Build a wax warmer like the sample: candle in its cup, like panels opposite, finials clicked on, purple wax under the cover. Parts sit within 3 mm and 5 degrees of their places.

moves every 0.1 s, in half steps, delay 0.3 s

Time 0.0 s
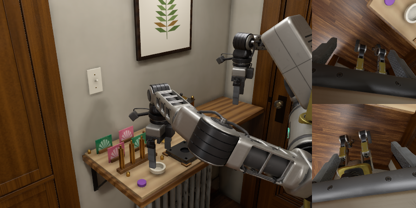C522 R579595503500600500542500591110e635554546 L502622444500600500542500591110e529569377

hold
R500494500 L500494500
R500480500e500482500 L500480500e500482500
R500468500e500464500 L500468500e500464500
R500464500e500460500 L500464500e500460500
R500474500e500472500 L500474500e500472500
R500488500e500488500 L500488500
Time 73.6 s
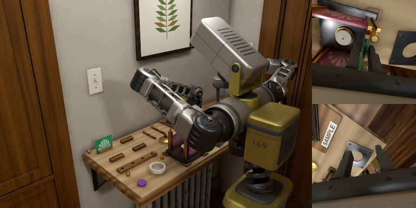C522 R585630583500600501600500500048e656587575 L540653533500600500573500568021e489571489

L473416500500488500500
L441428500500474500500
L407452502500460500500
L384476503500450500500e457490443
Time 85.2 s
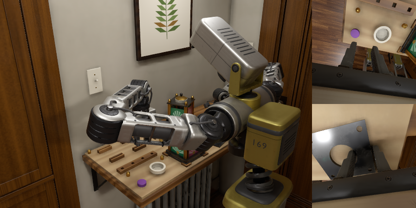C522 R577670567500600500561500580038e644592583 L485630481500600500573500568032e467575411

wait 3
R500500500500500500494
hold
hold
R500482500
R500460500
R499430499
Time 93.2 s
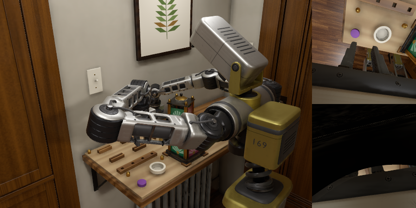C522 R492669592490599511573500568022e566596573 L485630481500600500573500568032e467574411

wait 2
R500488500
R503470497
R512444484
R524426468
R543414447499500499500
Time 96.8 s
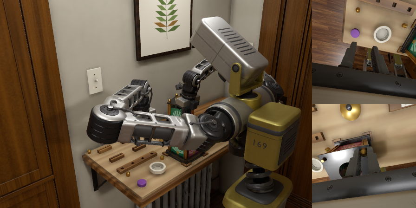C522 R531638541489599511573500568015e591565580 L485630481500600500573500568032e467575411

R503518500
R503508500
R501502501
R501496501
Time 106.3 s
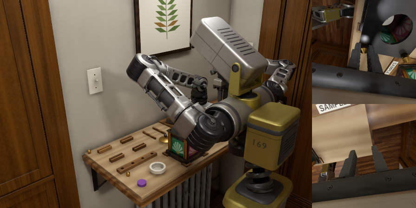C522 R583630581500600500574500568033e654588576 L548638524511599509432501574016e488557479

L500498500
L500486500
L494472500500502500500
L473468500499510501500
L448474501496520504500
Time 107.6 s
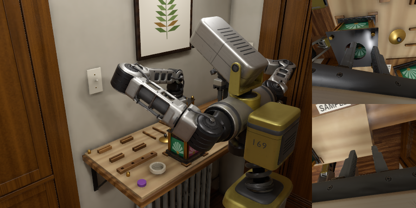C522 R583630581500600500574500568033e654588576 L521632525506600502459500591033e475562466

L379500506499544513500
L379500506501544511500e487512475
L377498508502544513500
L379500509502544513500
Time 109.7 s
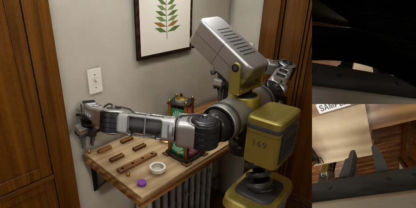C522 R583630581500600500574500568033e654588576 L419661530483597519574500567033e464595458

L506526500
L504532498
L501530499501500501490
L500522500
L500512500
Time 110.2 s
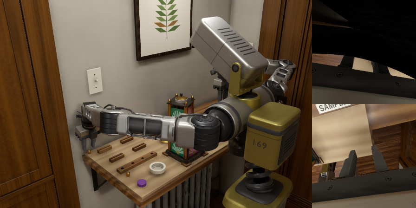C522 R583630581500600500574500568033e654588576 L420664530482597519574500567033e464596458

hold
hold
L500500500500500500477
hold
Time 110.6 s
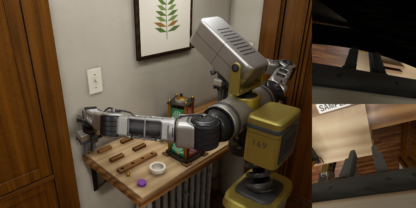C522 R583630581500600500574500568033e654588576 L420668530482596520574500567023e464598458

hold
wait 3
L500486500
L506468500
L523440499e495456482
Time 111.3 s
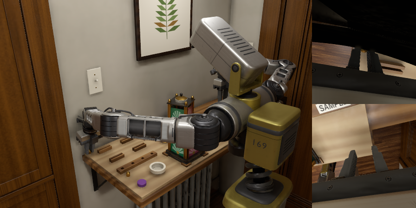C522 R583630581500600500574500568033e654588576 L420669530482596520574500567015e464598458

L545420498
L576408496
L599406495
L610406494499500499500
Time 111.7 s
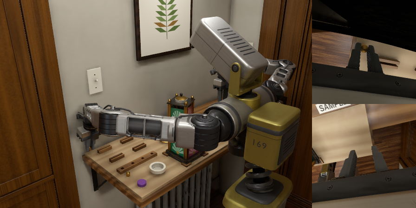C522 R583630581500600500574500568033e654588576 L422662530482596520574500567015e463594456

L616412494
L617434496
L617458496
L617480496e510470507
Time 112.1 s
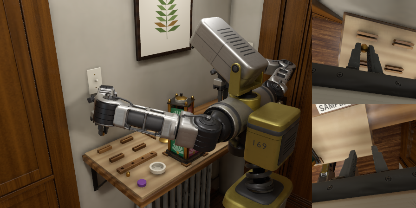C522 R583630581500600500574500568033e654588576 L441642529481596520574500567015e463580448

L617492496500500497500e511472515
L617500496
L616502494
L616500494499500499500
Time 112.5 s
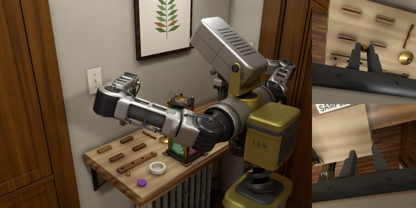C522 R583630581500600500574500568033e654588576 L466632528481596520574500567015e465572446

L614498496
L609500496e528474552
L598500497e531474549
L571500496
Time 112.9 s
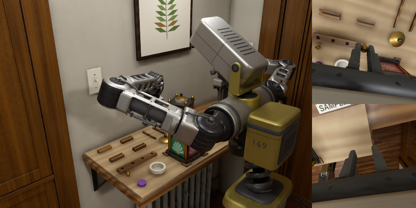C522 R583630581500600500574500568033e654588576 L491631527482596519574500568015e468568453

L542500498
L520500499
L508500500
hold
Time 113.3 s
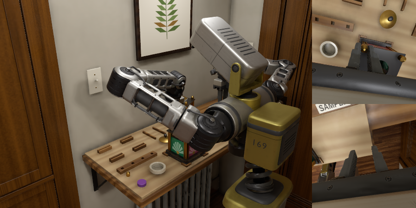C522 R583630581500600500574500568033e654588576 L511631526482597519574500568015e474563463

hold
hold
L500508497
L501516496500498497500
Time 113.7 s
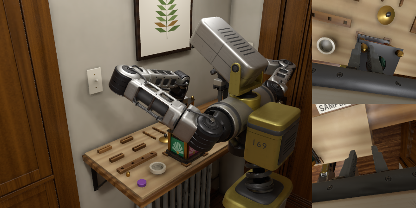C522 R583630581500600500574500568033e654588576 L514631526483597519574500568015e474562465

L501520499
L500520500
L500518500
L500516500
L500518500
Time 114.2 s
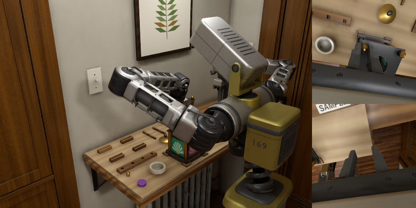C522 R583630581500600500574500568033e654588576 L514634525484597519573499568015e474564465

L500520500
L501522499
L500526497
L500526497
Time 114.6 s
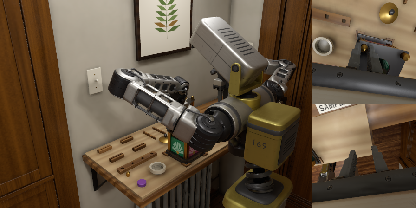C522 R583630581500600500574500568033e654588576 L514638525484597519573499568015e473566466

hold
L499516499
L499508499
L499502499
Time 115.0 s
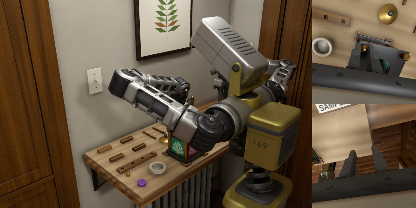C522 R583630581500600500574500568033e654588576 L514638525483596520573499568015e473566466

L500496497
L501494499
hold
L500496500
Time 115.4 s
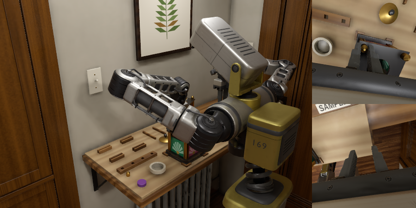C522 R583630581500600500574500568033e654588576 L514638525484597519573499568015e473566466

hold
hold
L500500500
L500504500500500500511
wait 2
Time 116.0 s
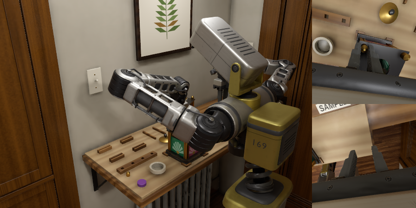C522 R583630581500600500574500568033e654588576 L514637525484597519573499568015e473566466

hold
hold
L500486500
L497470497
L488466489499500499500
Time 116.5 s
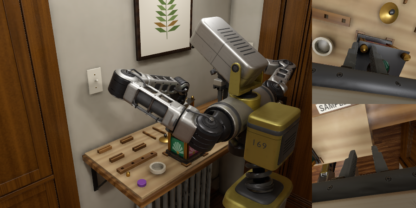C522 R583630581500600500574500568033e654588576 L514638525484597519573499568026e473566466

L473472476497500497507
L448484456494502495500e474500431
L427496437491502492500
L414508425488500492500
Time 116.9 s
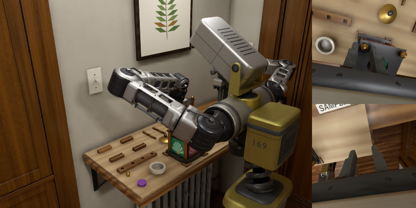C522 R583630581500600500574500568033e654588576 L513633524484597519573499568026e473564463

L410520421487500491500
L410540421488500492500
L410562421488500492500e487552402
L411578422488500492500e496552412
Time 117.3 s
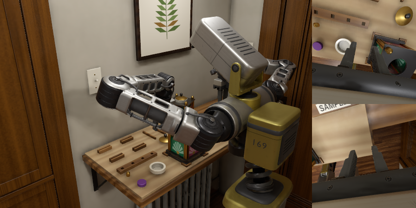C522 R583630581500600500574500568033e654588576 L499632512489599513574499568033e466567445

L416584426490500491500e502548426
L435582441493500493500e503542449
L455574460494500497500
L476556481496500499500
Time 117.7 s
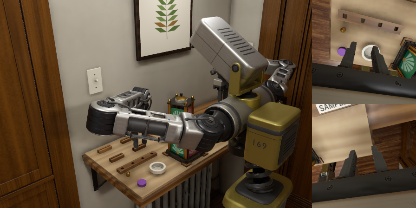C522 R583630581500600500574500568033e654588576 L480644495496600505574500568033e463579424

L491534495
L500514500
hold
hold
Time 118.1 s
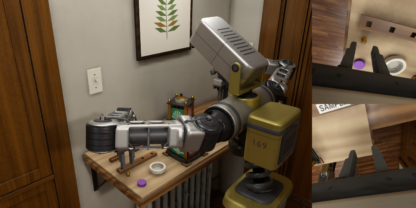C522 R583630581500600500574500568033e654588576 L469659486500600500574500568033e463586416

hold
hold
L499514501
L499528501
L500532500
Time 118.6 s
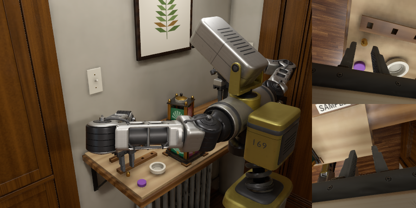C522 R583630581500600500574500568033e654588576 L469661486500600500574500568033e463587417

L503530500501500501490
L500522500
L500514500500500500500
hold
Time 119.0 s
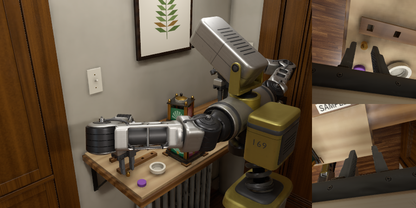C522 R583630581500600500574500568033e654588576 L469666486500600500574500568033e463588418

hold
L500500500500500500477
hold
hold
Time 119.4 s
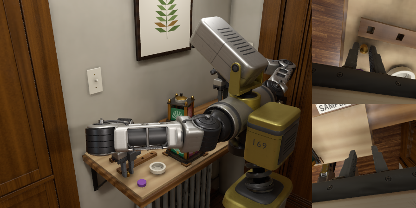C522 R583630581500600500574500568033e654588576 L469669486500600500574500568023e462590418

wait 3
L503488500
L509472502
L529448510
L549430517
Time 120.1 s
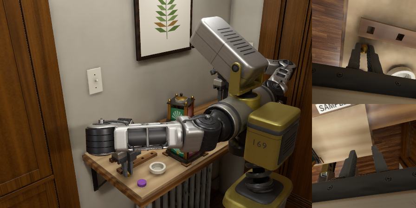C522 R583630581500600500574500568033e654588576 L469669486500600500574500568015e462590418

L572418528e499458531
L589414532e500450548
L598412535e502446558
L600416536e506444568
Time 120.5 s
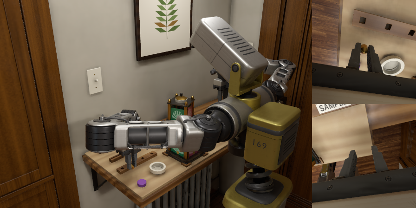C522 R583630581500600500574500568033e654588576 L475659488499600501574500568015e463586419

L600428536e514444580
L601444535e520446583
L601466535
L600484536
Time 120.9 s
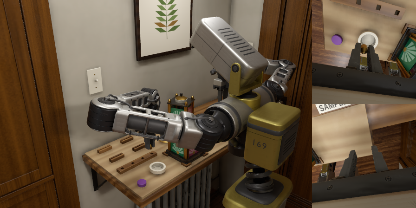C522 R583630581500600500574500568033e654588576 L495640495499600500574500568015e463575431

L592496535
L581500530
L558502520e528484552
L533500511
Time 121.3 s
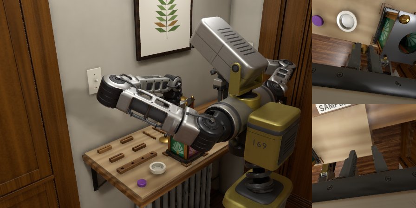C522 R583630581500600500574500568033e654588576 L516632503499600500574501568015e468565451

L513500506
L506500503
L501500501
hold
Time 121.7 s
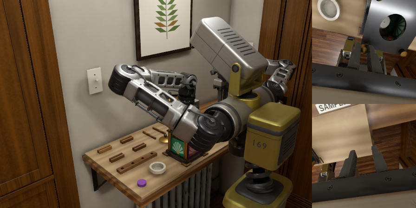C522 R583630581500600500574500568033e654588576 L529632507499600500574500568015e475561463

hold
L500508500
L499516501
L499518501
L500518500
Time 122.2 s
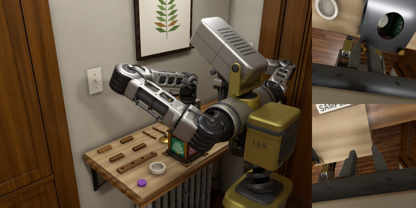C522 R583630581500600500574500568033e654588576 L530632508500600500574500568015e475561464

L501518499
L500518500
L500518500
L500518500
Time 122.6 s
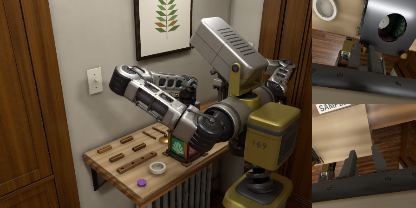C522 R583630581500600500574500568033e654588576 L530635508500600500574500568015e475563465

L500520500
L500524500499500499500
L499526499
L499524499
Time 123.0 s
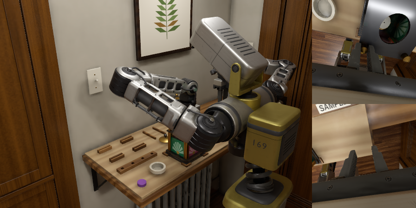C522 R583630581500600500574500568033e654588576 L530638508500600500574500568015e474564466

L499514499
L499504499
L499498499
L500492500
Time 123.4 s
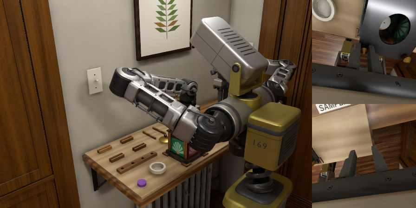C522 R583630581500600500574500568033e654588576 L530639508500600500574500568015e474565467

L501490499
hold
hold
L500500500
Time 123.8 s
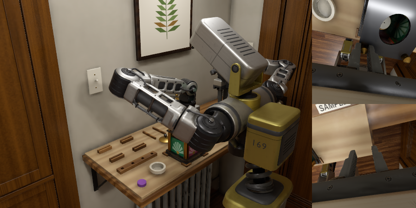C522 R583630581500600500574500568033e654588576 L530638508500600500574500568015e474565466

L500506500500500500511
hold
hold
hold
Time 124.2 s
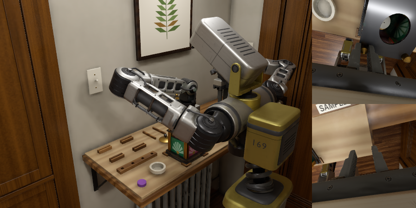C522 R583630581500600500574500568033e654588576 L530638508500600500574500568017e474565466

L499498499
L499486499e503488494
L494470497e502478483
L477454490e492482461
L454452477500500500540
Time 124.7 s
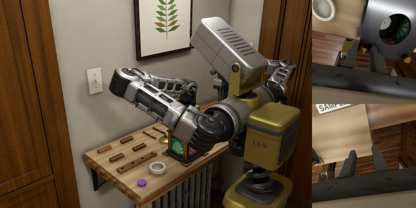C522 R583630581500600500574500568033e654588576 L530639508500600500574500568026e474565466

L425478464500500500540
L406516455500500500540
L401552454499500501518e461550406
L409572458e470556417
